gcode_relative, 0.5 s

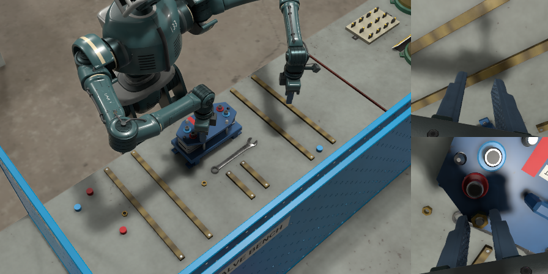R 359 -8 951, 0 0 -100, -67 74 0, 25. L 432 346 962, 0 0 -100, 76 -65 0, 31. Base. Camera 1197 -698 2364, -47 39 -80, 64 77 0

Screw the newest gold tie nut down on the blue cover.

T1 G91 G1 X0.0 Y0.0 Z0.0 A0.0 B0.0 C0.3 S1.5
